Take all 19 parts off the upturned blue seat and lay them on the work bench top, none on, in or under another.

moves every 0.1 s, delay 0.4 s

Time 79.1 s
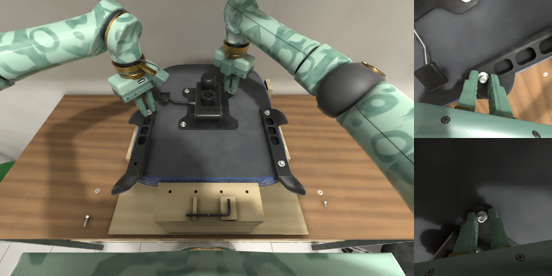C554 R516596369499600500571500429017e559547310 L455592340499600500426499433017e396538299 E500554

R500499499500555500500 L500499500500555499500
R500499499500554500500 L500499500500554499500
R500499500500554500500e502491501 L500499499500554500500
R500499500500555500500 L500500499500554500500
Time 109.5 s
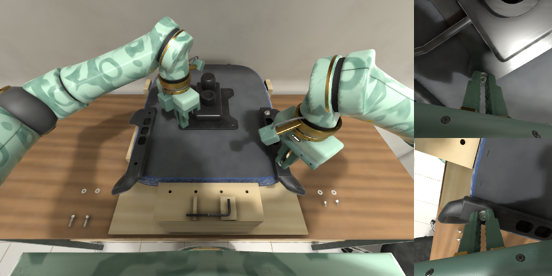C554 R542591297499600500448499585008e610561287 L481596332500600500566500425009e415556305 E500554

hold
R501500499500500500510 L500500500500501500510
R501501499499504500508 L500500500500504500508
R501501499499524500500 L500500500500523500500
R500500499500544499500 L500499499500544500500
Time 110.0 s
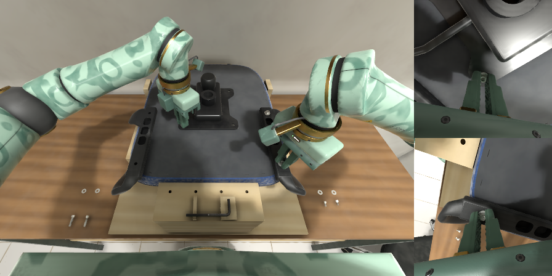C554 R542591297500600500448499585008e610561287 L481596332500600499566500425009e415556305 E500554

R500499500501553499500 L499500499500553500500
R500499500501555500500 L499500499500555500500
R500499499500554500500e504487500 L500499500500554499500
R500499500500554500500 L500499500500554499500
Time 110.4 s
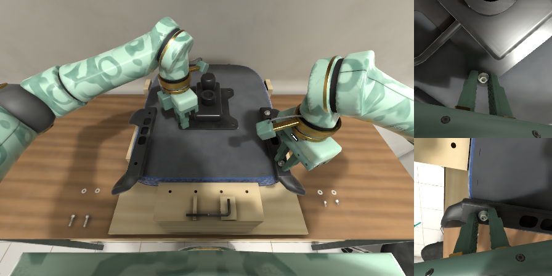C554 R542591297500600499470500595016e610559287 L481596332500600499546500411017e415555305 E500554

R499499500500555500500 L500499500500555500500
R499499500500554500500 L500499499500554500500
R500499500500554500500 L500499499500554499500
R500499499500554500500 L500499500500554499500
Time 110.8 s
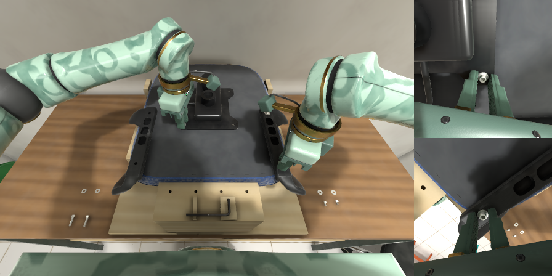C554 R542591297500600500551500586016e612552287 L480596332500600499465499406017e414548306 E500554

R500500499500554499500 L500499500500554500500
R500500500500554499500e501489501 L500500499500555500500e500491500
R500499500500554500500 L500500499500554499500
R500499500500555500500 L500499500500555499500
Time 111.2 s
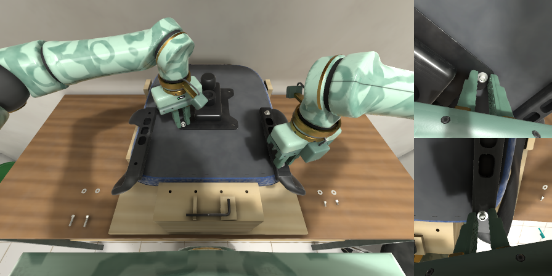C554 R542591297500600500598501520016e614545288 L480596332500600500407500463017e413542307 E500554

R500499499500555500500 L500499500500555500500
R500499499500554500500 L500499500500554500500
R500499500500554500500 L500500499500554500500
R499499500500555500500 L500500499500555500500
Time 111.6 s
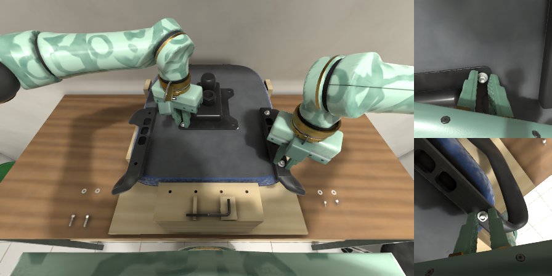C554 R542591297500600500581500441016e614540288 L480596332500600500410500544017e413537307 E500554

R499500499500555500500 L500499500500555500500
R500500499500554500500 L500499500499554500500
R500499500500554500500 L500499499499554500500
R500499500499554500500 L500499499500554499500
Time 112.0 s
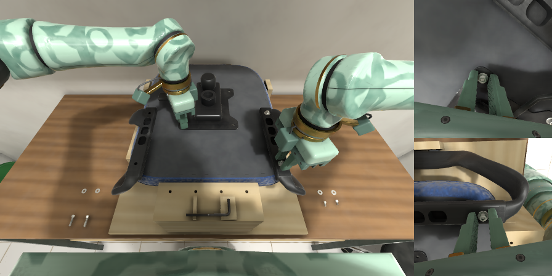C554 R542591297499600500510500401016e614533287 L480596332500600500473500596017e413532307 E500554

R500499500499554500500 L500499500500555499500
R500499499500555500500 L499500500500555500500
R500499499500554500500e498491500 L500500500500554500500
R500499500500555500500 L500500499500555500500
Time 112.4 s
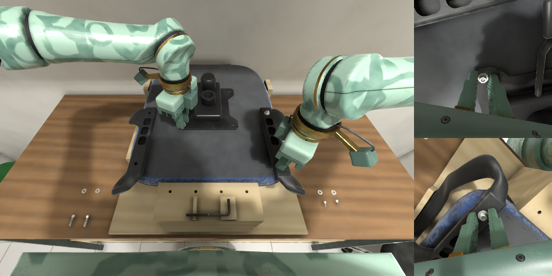C554 R542591297500600500434500425016e614528287 L480596332499600500553500585017e415527307 E500554

R499500500500555500500 L500499499499555500500
R499500500500551500483 L500499499500551500483
R500499500500531500500 L500499500500531500500
R500499500500507501500 L500499500500507500500
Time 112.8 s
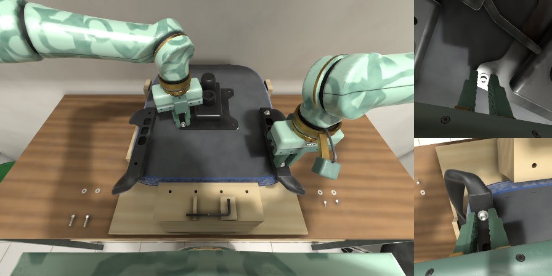C554 R542591297500600500400500499016e613523287 L480596332500600500599500517017e415523306 E500554

R500499500500479500500 L500499500500479500500e499506501
R500499500500456500500 L500499500500456500500
R500499500500447500500 L499499500500447500500
R500499500501445500500 L499499500500445500500
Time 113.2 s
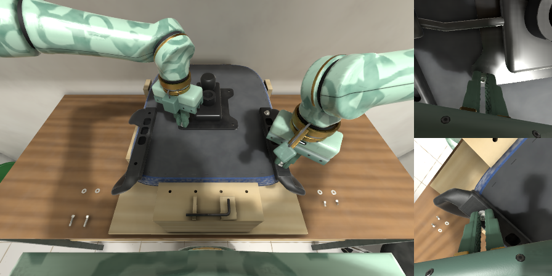C554 R542591297500600500416500555008e611518287 L480596332500600500592500460009e416521306 E500554

R500499499501445500500 L499499500500445501500
R500499499500446500500 L499499500500445501500
R500499499500446500500 L499499500501445500500
R500499499500445500500 L499499500501445500500
